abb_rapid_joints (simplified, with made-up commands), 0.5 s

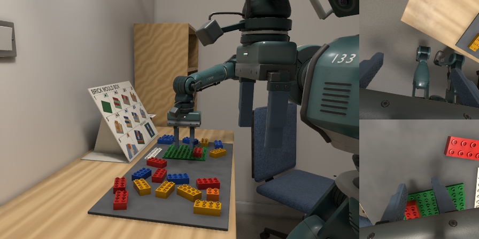R joints 99 69 -109 113 -91 80 -33, 403 -328 78, -1 -1 -100, 97 -25 -1, 39. L joints 126 58 -101 121 117 -97 63, 350 226 272, 0 0 -100, 0 -100 0, 110. Torso joints 333. Base. Camera 499 632 368, -8 -98 -20, -100 8 2
T_ROB_R: MoveAbsJ [99.0,69.3,-108.6,112.6,-90.8,80.3,-32.9], v10, fine, tool0;
T_ROB_R: g_MoveTo 39.3;
T_ROB_L: MoveAbsJ [126.4,57.9,-101.2,120.8,116.5,-97.3,62.8], v10, fine, tool0;
T_ROB_L: g_MoveTo 110.0;
Set_torso [333.2];
Set_base [0.0,0.0,0.0];

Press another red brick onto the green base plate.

T_ROB_R: MoveAbsJ [94.5,48.5,-107.3,99.5,-89.2,76.5,-24.1], v300, fine, tool0;
T_ROB_L: MoveAbsJ [126.3,57.9,-101.3,120.9,116.4,-97.1,62.8], v10, fine, tool0;
Set_torso [334.4];
Set_base [-0.1,-0.1,0.0];
